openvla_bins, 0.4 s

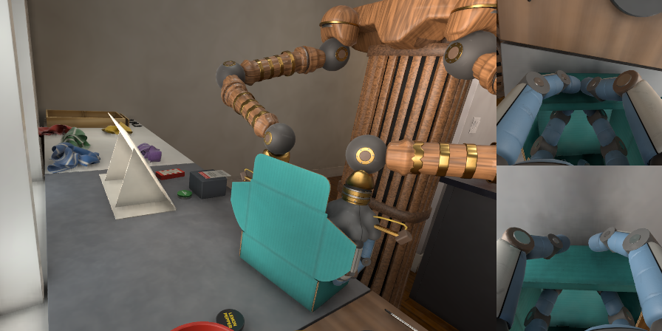R 39 200 813, -15 95 26, 99 15 1, 40, tips 0 -30 178, 30 0 178, 0 30 178, -30 0 178. L 199 249 649, -17 97 20, 4 21 -98, 9, tips 0 15 176, 14 3 176, -1 -14 176, -14 -2 176. Base. Camera 1323, 11 -95 -29

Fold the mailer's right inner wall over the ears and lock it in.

135 83 113 129 128 130 52 128 128 128 128 128 128 128 128 128 128 128 128 128 128 128 128 128 128 0 128 128 128 128 128 128 128 128 128 128 128 128 128 128 128
